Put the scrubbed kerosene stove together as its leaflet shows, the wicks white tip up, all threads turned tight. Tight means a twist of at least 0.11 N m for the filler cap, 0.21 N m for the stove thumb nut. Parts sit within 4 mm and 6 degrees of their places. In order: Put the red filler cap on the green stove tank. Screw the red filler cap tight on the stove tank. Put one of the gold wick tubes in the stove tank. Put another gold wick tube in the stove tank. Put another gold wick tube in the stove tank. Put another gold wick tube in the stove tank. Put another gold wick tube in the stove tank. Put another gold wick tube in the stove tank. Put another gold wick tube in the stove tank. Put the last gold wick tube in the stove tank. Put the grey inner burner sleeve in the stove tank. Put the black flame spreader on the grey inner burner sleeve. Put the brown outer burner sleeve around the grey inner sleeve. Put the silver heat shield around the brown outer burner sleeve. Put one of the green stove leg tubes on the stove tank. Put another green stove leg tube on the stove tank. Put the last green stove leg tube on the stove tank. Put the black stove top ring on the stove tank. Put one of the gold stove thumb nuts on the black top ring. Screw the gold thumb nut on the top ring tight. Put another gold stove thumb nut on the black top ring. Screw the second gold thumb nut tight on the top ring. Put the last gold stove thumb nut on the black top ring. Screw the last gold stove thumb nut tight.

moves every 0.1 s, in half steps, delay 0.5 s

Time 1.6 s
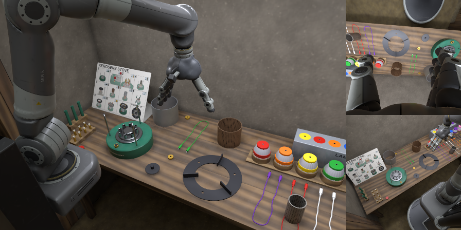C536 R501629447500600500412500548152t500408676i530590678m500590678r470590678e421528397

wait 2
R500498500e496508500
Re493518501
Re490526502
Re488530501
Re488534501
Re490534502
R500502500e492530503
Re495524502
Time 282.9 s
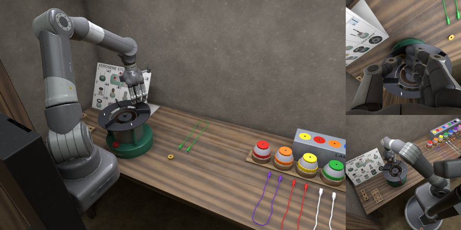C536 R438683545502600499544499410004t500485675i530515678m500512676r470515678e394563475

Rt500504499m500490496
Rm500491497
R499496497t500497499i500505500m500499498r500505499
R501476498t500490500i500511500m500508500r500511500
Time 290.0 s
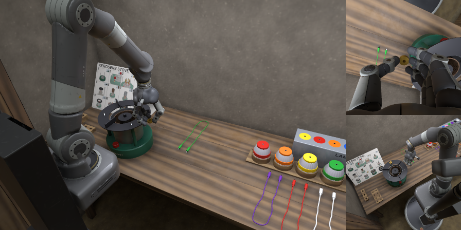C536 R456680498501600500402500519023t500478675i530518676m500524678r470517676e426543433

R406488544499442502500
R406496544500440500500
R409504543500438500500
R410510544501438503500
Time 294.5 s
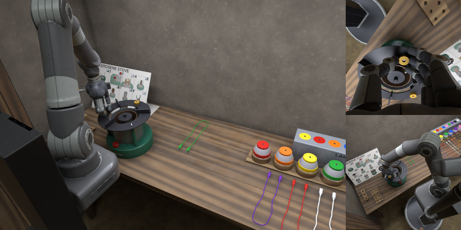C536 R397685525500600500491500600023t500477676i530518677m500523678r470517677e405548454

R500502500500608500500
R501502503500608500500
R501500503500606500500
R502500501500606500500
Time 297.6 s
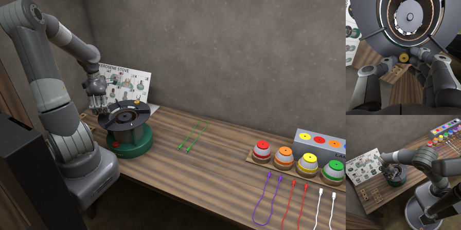C536 R397681526500600500504500400030t500472676i530525678m500526678r470525678e384549450

R501500498498394499500t500505500i500495500m500495500r500494500
R501500498498392499500t500503501i500496501m500497501r500496501
R500500500498392499500t500502502i500496501m500497501r500497501
R500500500500392500500t500501500i500499500m500499500r500499500
R500502500500392500500t500509497i500495498m500495498r500494498
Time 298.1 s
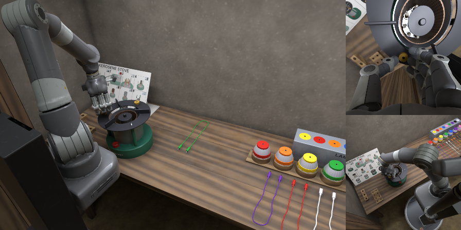C536 R397681525501600500547499412021t500477676i530522678m500521678r470521678e387548450

R500500500500396500500t500502500i500497500m500497500r500498500
R500500500500398500500t500504498i500497499m500498499r500498499
R500500500500398500500t500507498i500496499m500497499r500497499
R500500500500398500500t500498501i500501500m500500501r500501500
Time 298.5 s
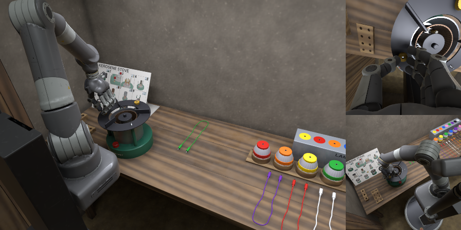C536 R397681525502600499597498474013t500481676i530517679m500518678r470517678e392548451

R500500500500398500500t500497502i500501501
R500502500500398500500i500502501m500501501r500502501
R500502500500398500500
R501500498500398500500
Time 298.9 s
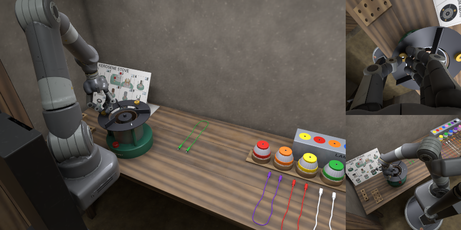C536 R397681525502600501586498551006t500485674i530514677m500514677r470514677e397547450

R501500498500398500500
R500500500500396500500
R500502500498398499500
R500502500498398499500e513504505
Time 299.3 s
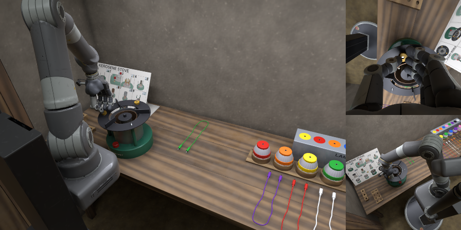C536 R397681526501600502525498597007t500484676i530514678m500515678r470514678e401546450

R500500500499398502500
R500500500500398500500
R502500501500398500500
R500500500500398500500
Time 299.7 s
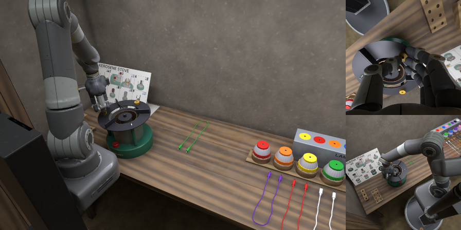C536 R397681525499600502449498586007t500484676i530514678m500515678r470515678e406546450

R500500500500398500500
R501502498500398500500
R500502500500396500500
R500500500500394500500
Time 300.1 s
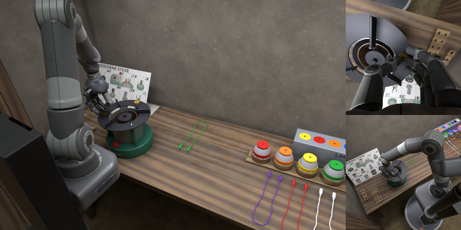C536 R397681525498600501403498526007t500484676i530514678m500515678r470515678e410547451

R500502500500404500500
R501512498500444500500
R500518500500482500500
R500514500
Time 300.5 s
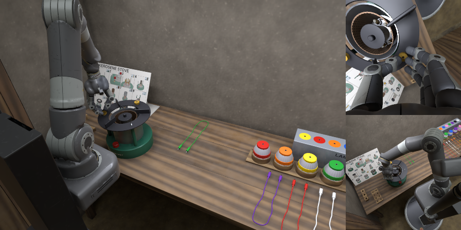C536 R397681525498600499409498459007t500484676i530514678m500515678r470515678e414548452

hold
Rt500499500
Rm500501502
R502510501500512500500
